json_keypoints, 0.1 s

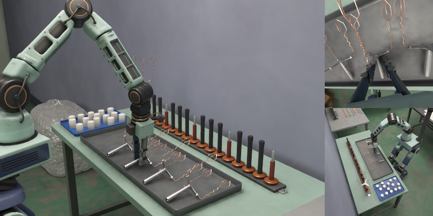R 433 -161 38, 11 20 -97, -18 -96 -21, 28. Base. Camera -505 -1156 696, 70 64 -32, 67 -74 -2
{"arm": {"points": [419.5, -184.4, 155.3, 437.4, -137.8, 43.5, 428.7, -184.1, 33.2]}, "base": [0.0, 0.0, 0.000]}

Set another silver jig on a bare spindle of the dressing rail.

{"arm": {"points": [419.6, -184.5, 155.1, 434.8, -151.2, 40.4, 431.2, -170.7, 36.1]}, "base": [0.0, 0.1, 0.000]}
